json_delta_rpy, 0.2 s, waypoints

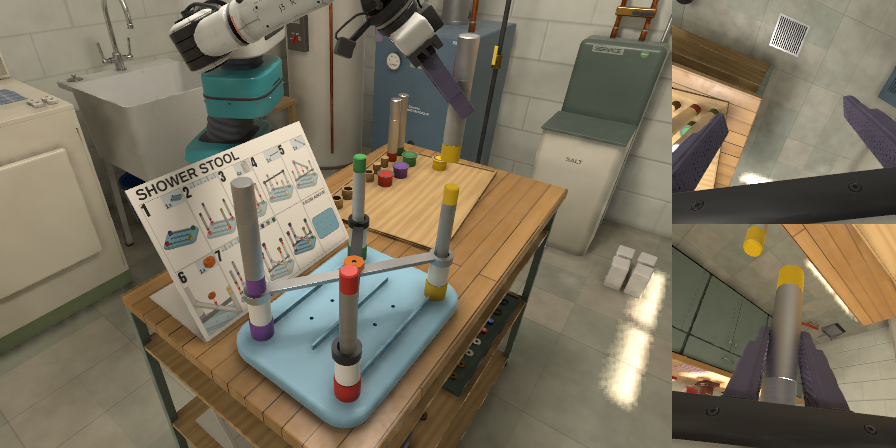R 599 -555 390, 63 16 -76, -23 97 1, 31. L 420 308 341, 0 0 -100, 0 100 0, 128. Base. Camera 504 -1269 618, -12 82 -55, 99 15 0

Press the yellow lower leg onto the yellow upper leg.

{"right": {"position": {"x": 5.1, "y": -41.5, "z": -2.0}, "rotation": {"roll": 0.0, "pitch": -0.1, "yaw": -1.4}, "grip": 0.00}, "left": {"position": {"x": 0.0, "y": 0.1, "z": -0.2}}}
